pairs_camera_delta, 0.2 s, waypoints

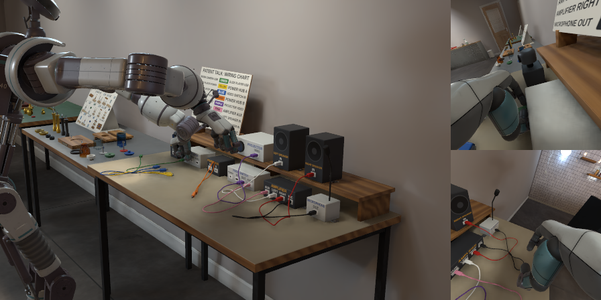R 8 9 2038, 21 90 39, 58 21 -79, 20, tips 24 30 133, 25 86 135, 9 54 93. L -202 46 2735, 15 85 50, 69 27 -67, 2, tips 21 -41 133, 27 -71 137, 9 -56 79. Base. Camera 1571, 0 -97 -26

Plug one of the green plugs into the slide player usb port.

R: position x=+0 y=+0 z=+1 rotation rx=+0.3 ry=+0.5 rz=-0.4 grip=-1 thumb thumb_x=+0 thumb_y=+0 thumb_z=+0 index index_x=+0 index_y=+0 index_z=+0 middle middle_x=+0 middle_y=+0 middle_z=-1 | L: position x=-1 y=+1 z=-3 rotation rx=+0.0 ry=+0.2 rz=+0.1 grip=-2 thumb thumb_x=+7 thumb_y=-25 thumb_z=-14 index index_x=+6 index_y=+27 index_z=-20 middle middle_x=+0 middle_y=-1 middle_z=-1 | base forward=+0 left=+0 turn_left=+0.0
